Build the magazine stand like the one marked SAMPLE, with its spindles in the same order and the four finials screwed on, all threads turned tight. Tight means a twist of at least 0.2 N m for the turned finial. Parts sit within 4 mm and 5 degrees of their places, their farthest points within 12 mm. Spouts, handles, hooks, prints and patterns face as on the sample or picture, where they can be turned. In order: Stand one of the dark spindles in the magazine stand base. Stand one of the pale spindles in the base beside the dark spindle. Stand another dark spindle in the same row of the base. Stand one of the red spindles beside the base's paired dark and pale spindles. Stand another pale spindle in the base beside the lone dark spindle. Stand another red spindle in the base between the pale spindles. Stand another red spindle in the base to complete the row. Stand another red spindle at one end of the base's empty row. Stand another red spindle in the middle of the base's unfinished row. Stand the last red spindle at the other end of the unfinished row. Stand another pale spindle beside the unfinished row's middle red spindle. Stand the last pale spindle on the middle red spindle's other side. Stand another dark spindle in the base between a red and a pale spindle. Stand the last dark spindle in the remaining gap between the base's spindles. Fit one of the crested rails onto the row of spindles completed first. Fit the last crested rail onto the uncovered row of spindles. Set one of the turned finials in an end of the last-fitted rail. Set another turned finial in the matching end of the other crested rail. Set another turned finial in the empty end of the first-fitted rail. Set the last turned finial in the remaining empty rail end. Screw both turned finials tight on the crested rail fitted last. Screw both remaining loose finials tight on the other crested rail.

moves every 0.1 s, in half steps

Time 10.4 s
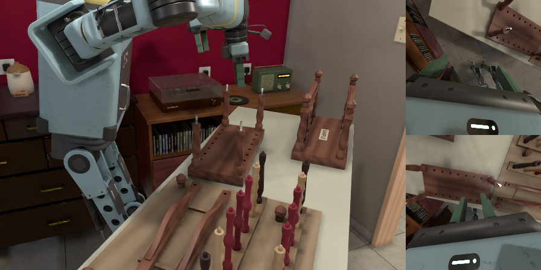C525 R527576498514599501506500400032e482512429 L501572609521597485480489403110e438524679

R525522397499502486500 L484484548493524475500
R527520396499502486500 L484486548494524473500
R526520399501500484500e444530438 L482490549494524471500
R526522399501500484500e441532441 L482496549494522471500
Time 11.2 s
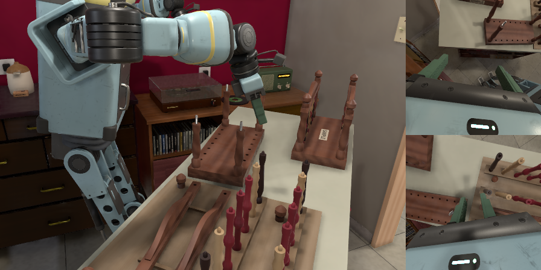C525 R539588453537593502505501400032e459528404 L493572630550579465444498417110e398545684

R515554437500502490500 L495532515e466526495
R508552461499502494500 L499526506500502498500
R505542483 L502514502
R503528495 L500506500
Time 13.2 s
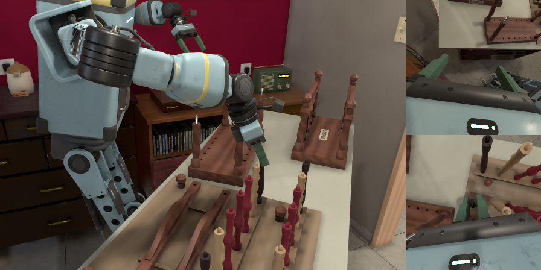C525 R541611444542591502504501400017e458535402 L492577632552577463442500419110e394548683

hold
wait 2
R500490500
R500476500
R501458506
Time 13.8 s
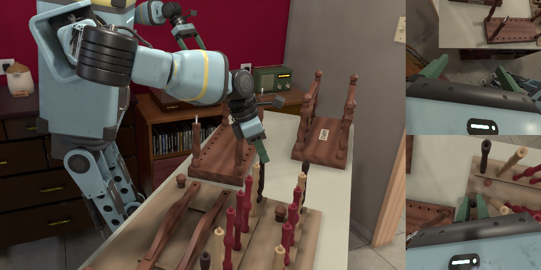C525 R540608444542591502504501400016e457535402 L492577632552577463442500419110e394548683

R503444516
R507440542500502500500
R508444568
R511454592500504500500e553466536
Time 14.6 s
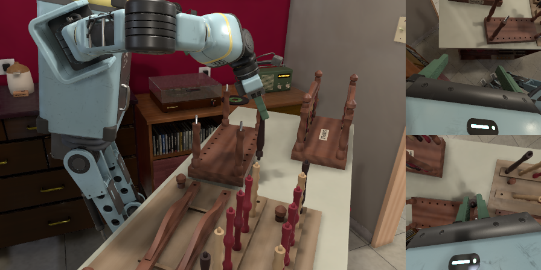C525 R544591477542591499498500400016e475524416 L492577632551577463442500419110e394548683

R511492610500504500500e565480578
R511492612500506500500e563482585
R511492610500506500500e558486590
R511492610502506500500e552490591
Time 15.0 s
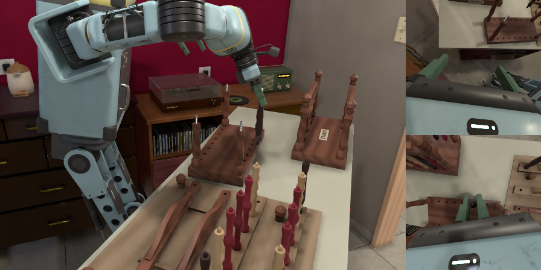C525 R546590498541591497494500400016e489520434 L492577632551577463442500419110e394548683

R511490610502506498500e544490595
R511498610500504500500
R511502610500504500500
R510516606500506500500
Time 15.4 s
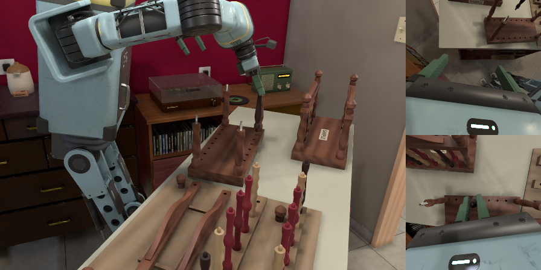C525 R549590524541591495490500401016e498520455 L492577632552577463442500419110e394548683

R510530598
R508542576
R504550550502502500500
R503542524
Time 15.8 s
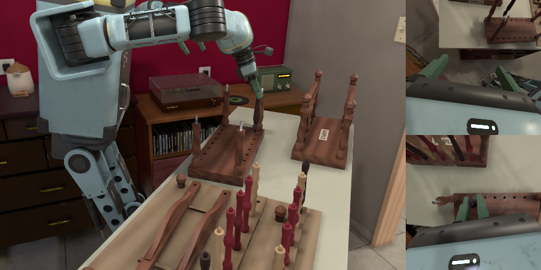C525 R550599539541591495487500401016e502526472 L492577632552577463442500419110e394548683

R502528508
R502514500
R500506498
hold
hold
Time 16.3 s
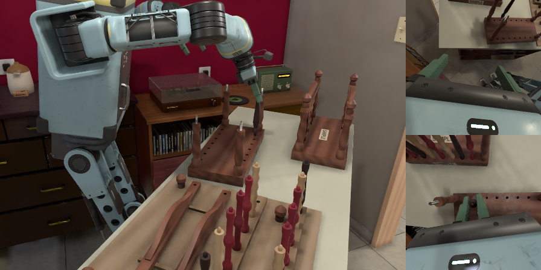C525 R551602539541591495487500401016e502528473 L492577632552577463442500419110e394548683

R500506498
R498514498
R498516498
R500514500
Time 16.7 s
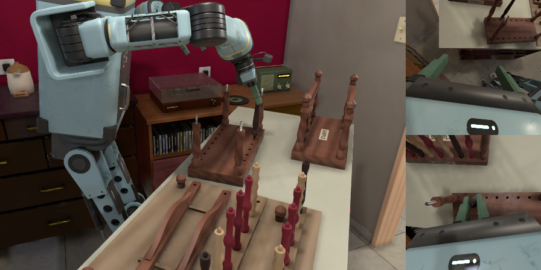C525 R550603539541591495487500401016e502529473 L492577632552577463442500419110e394548683

R500514500
R500518500
R500522500
R500526500
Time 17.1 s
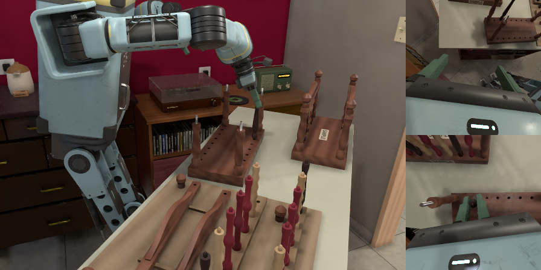C525 R550607539541591495487500401016e502531474 L492577632552577463442500419110e394548683

R502532500498500498500
R506532499
R505522497
hold
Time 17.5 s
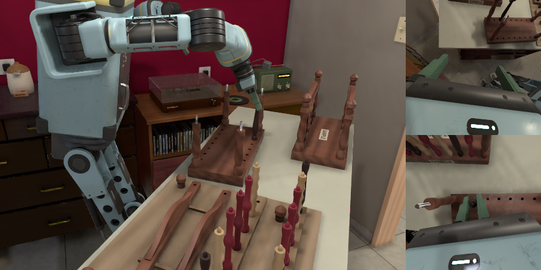C525 R551609539543590495487500401016e503533475 L492577632552577463442500419110e394548683

hold
hold
R499512496
R496504499501500504516
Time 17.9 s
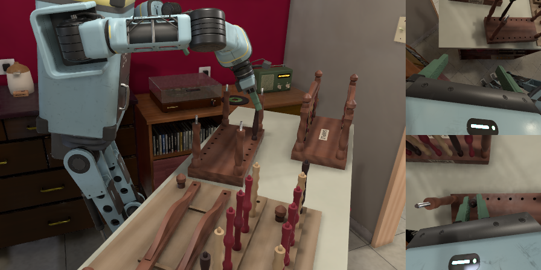C525 R551609539542590495488500401018e503533475 L492577632551577463442500419110e394548683

R498502498
hold
hold
hold
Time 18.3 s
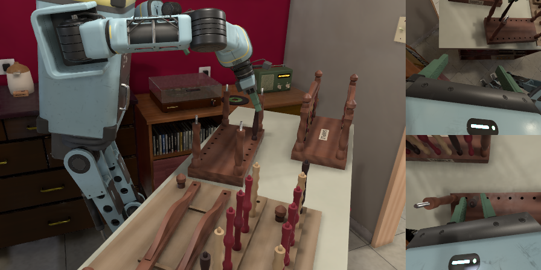C525 R551609539541591495487500401032e503533474 L492577632552577463442500419110e394548683

hold
hold
R500490500
R498478498
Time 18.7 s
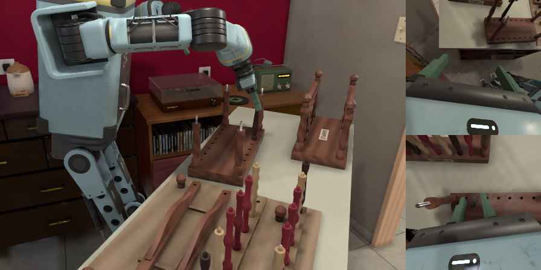C525 R551608539541591495488500401032e503532474 L492577632552577463442500419110e394548683

R498458490e496468489
R495448477
R493442448500502500500
R487452419500504500500
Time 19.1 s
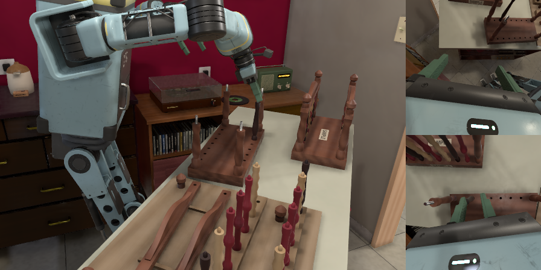C525 R549597531541591495487500401032e501525468 L492577632552577463442500419110e394548683

R485462401500506500500
R486472393498506500500
R485482391498506500500
R485488391500506500500
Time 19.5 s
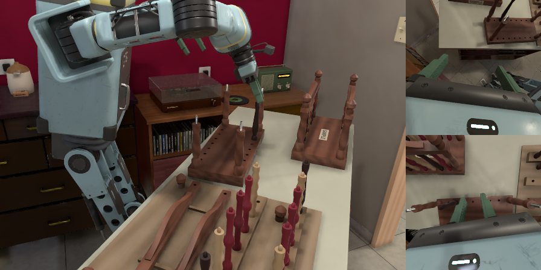C525 R546591508542591493483500402032e495520447 L492577632552577462442500419110e394548683

R485494389500506502500
R485494389500506502500e450496410 L500500500
R485492389500506500500e443496414
R485492389498506500500
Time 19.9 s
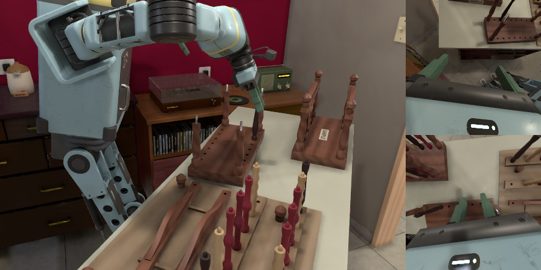C525 R543589485541591492479501402032e485520427 L492577632552577462442500419110e394548683

R485486389498506500500
R483492389
R485490389500506500500
R485492389500506500500
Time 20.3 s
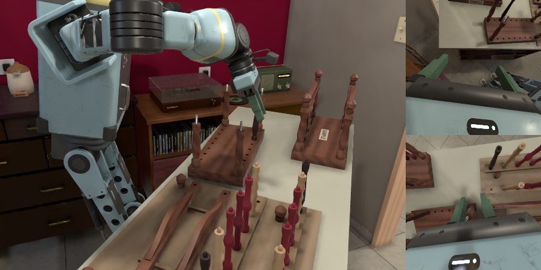C525 R539587461541591490475501403032e469523411 L492577632552577463442500419110e394548683

R483496389500506500500e425522446
R483504389500506500500
R483516391500506500500
R485532399
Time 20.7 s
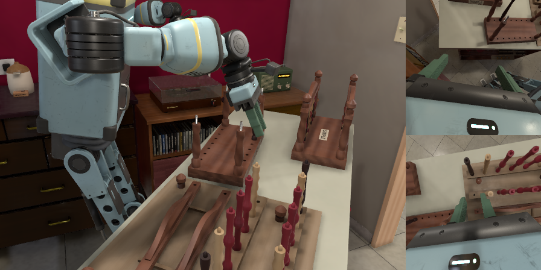C525 R536589438541591489471501404032e453530400 L492577632552577463442500419110e394548683

R489544420498504500500
R493550448
R497542476
R499530494
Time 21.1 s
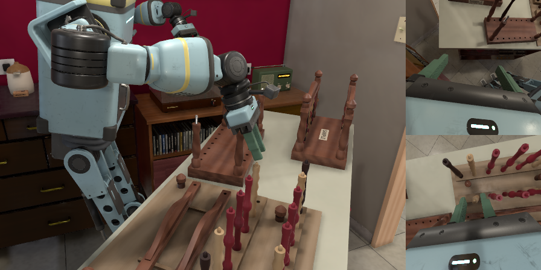C525 R534598428540591488470500405032e447535397 L492577632552577463442500419110e394548683

R500514500
hold
hold
R500510500
R500522500
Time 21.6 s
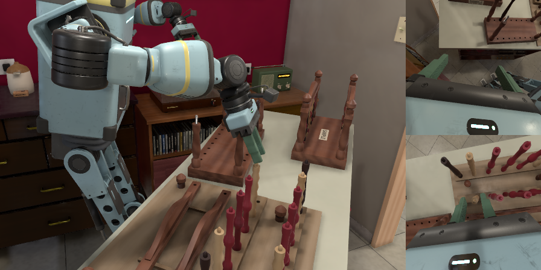C525 R534600428540591488470500405032e447535397 L492577632552577463442500419110e394548683

R500540500
R500550500
R500544500
R500528500
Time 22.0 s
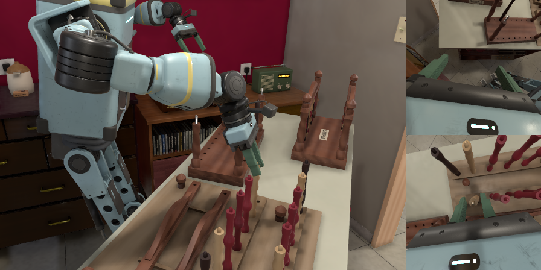C525 R534608428540591487470500405032e449537398 L492577632552577463442500419110e394548683

R500514500
hold
hold
R500500500500500500468
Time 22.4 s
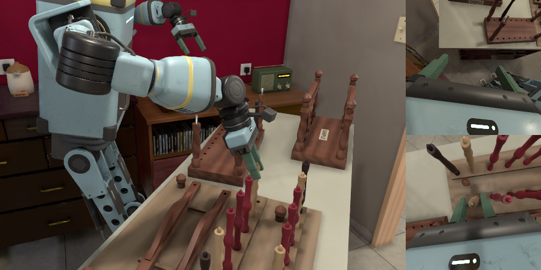C525 R534611428540591488470500405032e450537398 L492577632552577463442500419110e394548683

hold
hold
hold
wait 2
R500490500
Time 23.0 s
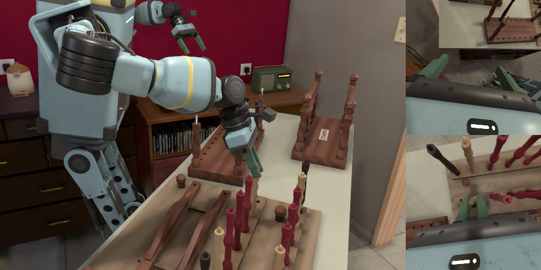C525 R534611428540591488470501405016e450537398 L492577632552577463442500419110e394548683

R500478502
R501460504
R502448510
R505442534
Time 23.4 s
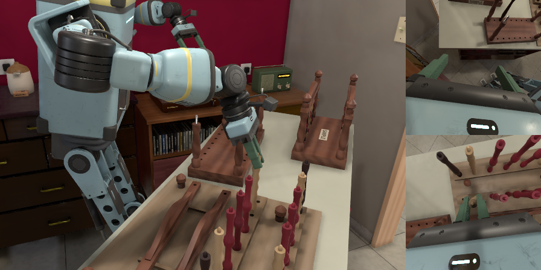C525 R535603429540591488470500405016e448536398 L492577632552577463442500419110e394548683

R510444559
R513454583
R514466597
R516476603
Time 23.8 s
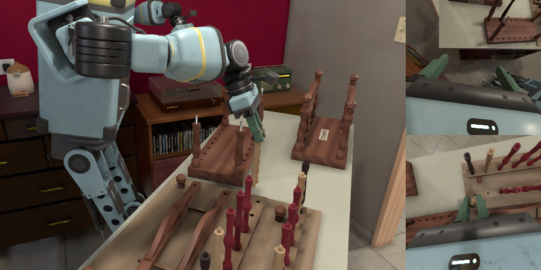C525 R537594442540591487470500405016e458531402 L492577632552577463442500419110e394548683

R516484605
R514490605
R514492605e572476560
R514492605e569476567
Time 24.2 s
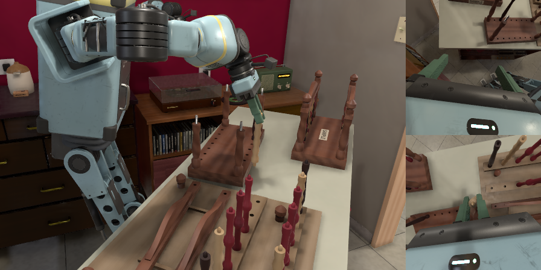C525 R540591467540591487470500405016e474526414 L492577632552577463442500419110e394548683

R514492605e566480572
R512490606e561484575
R512494606500498500500e558486580
R512492606
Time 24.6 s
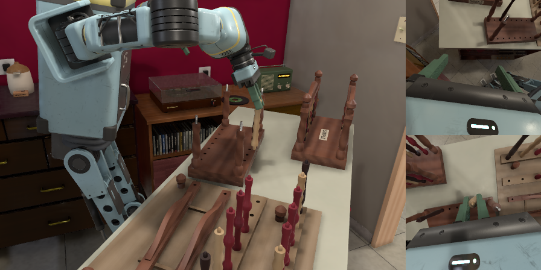C525 R543589490540591487470500405016e487522430 L492577632552577463442500419110e394548683

R512496606
R510500606
R510508604
R511520600
